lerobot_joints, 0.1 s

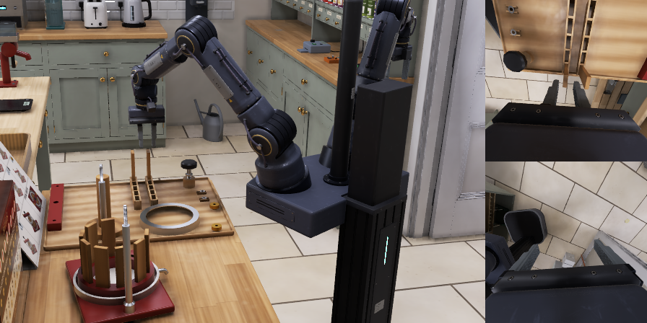R joints 51 -5 -13 90 -10 76 -63, 183 -567 1166, 0 0 -100, 0 -100 0, 110. L joints 12 31 3 88 -25 60 154, 501 319 1018, 0 0 -100, 49 87 0, 28. Torso joints 590. Base. Camera -1118 1427 1704, 68 -64 -36, -68 -73 3
{"right_j1.pos": 50.7, "right_j2.pos": -4.5, "right_j3.pos": -12.9, "right_j4.pos": 90.4, "right_j5.pos": -10.0, "right_j6.pos": 76.1, "right_j7.pos": -62.9, "right_grip.pos": 100, "left_j1.pos": 12.2, "left_j2.pos": 31.3, "left_j3.pos": 3.2, "left_j4.pos": 88.3, "left_j5.pos": -24.8, "left_j6.pos": 59.5, "left_j7.pos": 153.8, "left_grip.pos": 26, "t1.pos": 590.2, "forward.pos": 0.0, "left.pos": 0.0, "turn_left.pos": 0.0}

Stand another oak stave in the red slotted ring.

{"right_j1.pos": 50.7, "right_j2.pos": -4.5, "right_j3.pos": -12.8, "right_j4.pos": 90.4, "right_j5.pos": -10.0, "right_j6.pos": 76.1, "right_j7.pos": -62.8, "right_grip.pos": 100, "left_j1.pos": 12.3, "left_j2.pos": 32.4, "left_j3.pos": 2.9, "left_j4.pos": 88.8, "left_j5.pos": -25.1, "left_j6.pos": 57.9, "left_j7.pos": 154.1, "left_grip.pos": 26, "t1.pos": 590.1, "forward.pos": 0.0, "left.pos": 0.0, "turn_left.pos": 0.0}
